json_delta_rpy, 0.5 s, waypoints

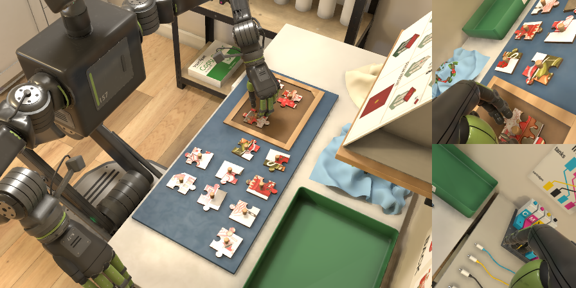R 441 -449 227, 0 0 -100, 100 0 0, 96, tips 15 -12 123, 21 106 124, 4 106 125, -13 107 122, -28 104 102. L 436 221 53, 0 0 -100, -88 48 0, 26, tips 15 -26 125, 24 -67 125, 6 -67 126, -10 -41 66, -22 -40 59. Base. Camera 792 -642 1010, -32 55 -77, 86 50 0

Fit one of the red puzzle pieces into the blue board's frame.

{"right": {"position": {"x": 0.0, "y": 0.5, "z": 0.3}}, "left": {"position": {"x": -0.3, "y": -0.8, "z": -17.5}, "grip": 0.16, "thumb": {"thumb_x": 0.0, "thumb_y": -6.0, "thumb_z": 0.0}, "index": {"index_x": 0.0, "index_y": 5.0, "index_z": 0.0}, "middle": {"middle_x": 0.0, "middle_y": 6.0, "middle_z": 0.0}, "ring": {"ring_x": 0.0, "ring_y": 0.0, "ring_z": 0.1}, "little": {"little_x": 0.4, "little_y": -0.1, "little_z": -0.6}}, "base": {"forward": -0.3, "left": 0.3, "turn_left": 0.0}}
